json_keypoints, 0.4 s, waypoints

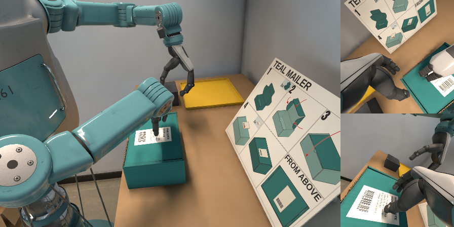R 386 191 124, -18 21 -96, -1 98 21, 44, tips 14 7 126, 21 65 126, 5 66 125. L 409 296 194, -43 -29 -85, -85 -18 49, 59, tips 15 -10 125, 22 -84 126, 4 -84 125. Base. Camera 603 -369 512, -26 82 -52, 96 25 -9
{"right": {"points": [407.4, 165.9, 239.3, 386.4, 159.4, 117.1, 386.1, 221.9, 130.5], "thumb": [14.5, 6.8, 125.8], "index": [21.3, 65.3, 125.7], "middle": [4.6, 66.0, 125.2]}, "left": {"points": [460.4, 331.1, 296.7, 374.8, 289.1, 213.7, 442.5, 303.5, 174.6], "thumb": [14.7, -9.6, 124.6], "index": [21.5, -83.7, 125.7], "middle": [4.2, -84.4, 125.3]}, "base": [0.0, 0.0, 0.000]}

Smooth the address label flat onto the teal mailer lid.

{"right": {"points": [431.3, 171.8, 224.3, 410.5, 175.5, 104.1, 410.4, 218.4, 113.5], "thumb": [15.0, 27.7, 124.2], "index": [21.4, 65.5, 125.2], "middle": [4.6, 65.3, 124.6]}, "left": {"points": [393.2, 401.8, 319.3, 330.9, 355.4, 219.6, 405.3, 373.1, 196.7], "thumb": [14.7, -9.3, 124.6], "index": [21.5, -83.9, 125.7], "middle": [4.2, -84.9, 125.1]}, "base": [-0.2, 0.1, 0.000]}
